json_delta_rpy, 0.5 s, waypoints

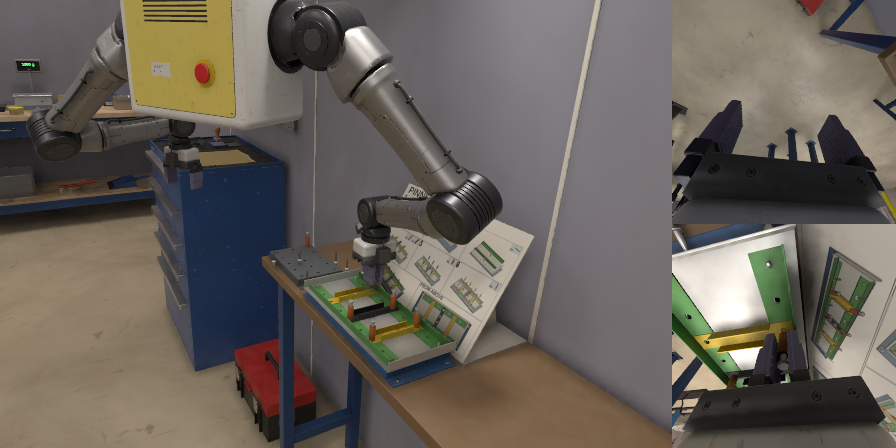R 270 -235 75, 0 0 -100, 86 -50 0, 12. L 265 410 211, 0 0 -100, 0 -100 0, 94. Base. Camera -724 -710 625, 81 48 -35, 52 -85 3

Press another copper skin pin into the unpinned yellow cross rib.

{"right": {"position": {"x": -0.4, "y": 0.9, "z": -13.1}, "rotation": {"roll": -0.2, "pitch": 0.1, "yaw": 0.2}, "grip": 0.00}, "left": {"position": {"x": -0.3, "y": 0.3, "z": 0.1}}}
